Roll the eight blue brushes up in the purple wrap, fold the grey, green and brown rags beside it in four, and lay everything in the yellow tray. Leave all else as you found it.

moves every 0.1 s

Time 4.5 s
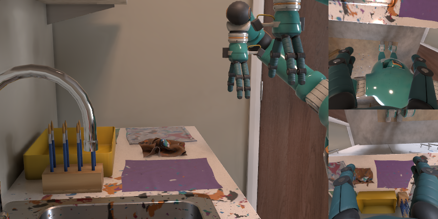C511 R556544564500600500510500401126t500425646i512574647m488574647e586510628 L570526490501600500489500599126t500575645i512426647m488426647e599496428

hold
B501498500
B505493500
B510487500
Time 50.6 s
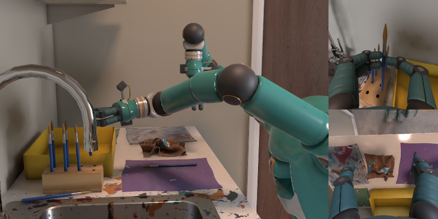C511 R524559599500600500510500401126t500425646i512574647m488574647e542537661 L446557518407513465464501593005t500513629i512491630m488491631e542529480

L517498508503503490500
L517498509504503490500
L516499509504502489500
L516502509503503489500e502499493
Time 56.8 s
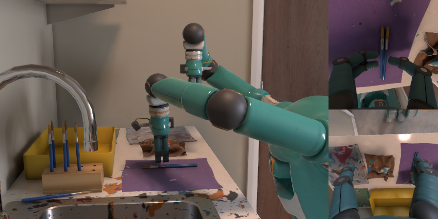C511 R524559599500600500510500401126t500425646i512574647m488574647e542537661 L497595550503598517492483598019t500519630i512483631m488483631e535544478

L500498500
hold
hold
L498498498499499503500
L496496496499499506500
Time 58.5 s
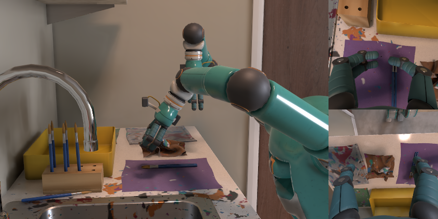C511 R524559599500600500510500401126t500425646i512574647m488574647e542537661 L484582537443582502491492599019t500519630i512483631m488483631e545531467

L489492488496498516500
L489492489497498516500
L489493490497498515500
L489494489497498513500
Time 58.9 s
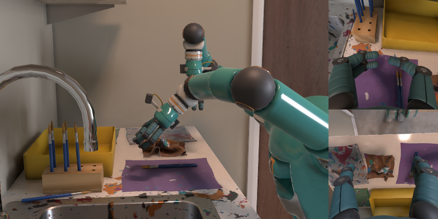C511 R524559599500600500510500401126t500425646i512574647m488574647e542537661 L479578532425566496490495599019t500519630i512483631m488483631e547530465

L488496488497498512500
L487498488498498511500
L486499488498498511500
L486499488497499512500
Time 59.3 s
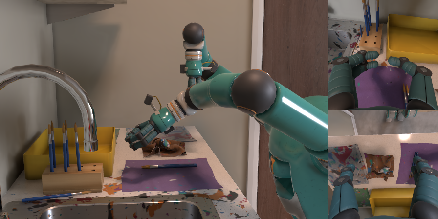C511 R524559599500600500510500401126t500425646i512574647m488574647e542537661 L473576527415552491488497599019t500519630i512483631m488483631e547532463

L486499488497499512500e499504497
L485499487498498511500
L484498487498498511500
L484499486497498511500
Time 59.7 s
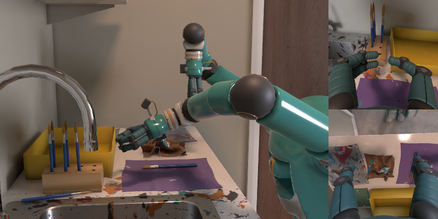C511 R524559599500600500510500401126t500425646i512574647m488574647e542537661 L466575521407536488486498599019t500519630i512483631m488483631e546535461

L484500487497499511500
L484499488498499510500
L485499488498499509500
L485499488498499509500
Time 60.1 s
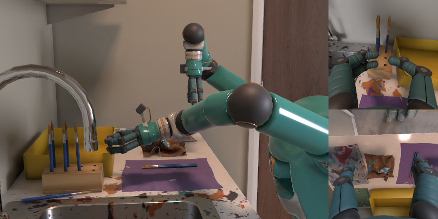C511 R524559599500600500510500401126t500425646i512574647m488574647e542537661 L459575515403521485484500599019t500519630i512483631m488483631e544539460

L485500489498499509500e496508500
L485500490499499508500e496506502
L485499492499499506500e497505501
L486500493499499505500e497501505
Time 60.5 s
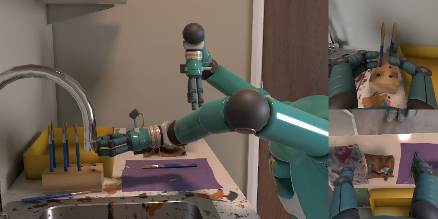C511 R524559599500600500510500401126t500425646i512574647m488574647e542537661 L452574511402509483483500598019t500519630i512483631m488483631e543542460

L486500495e498496507
L487500497
L488501498
L487501498
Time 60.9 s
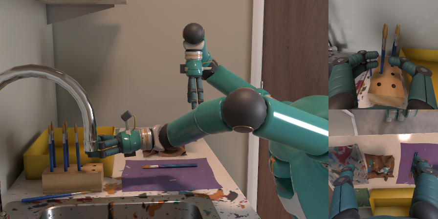C511 R524559599500600500510500401126t500425646i512574647m488574647e542536661 L446574509402507482482500598019t500519630i512483631m488483631e542541462

L487500498e498499505
L489501498
L491500499
L493501498
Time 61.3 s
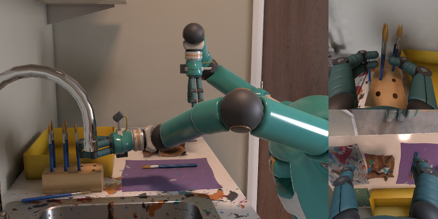C511 R524559599500600500510500401126t500425646i512574647m488574647e542536661 L441575508402507482482500598019t500519630i512483631m488483631e541542464

L496501499
hold
hold
hold
Lt500494500i500505500m500506500
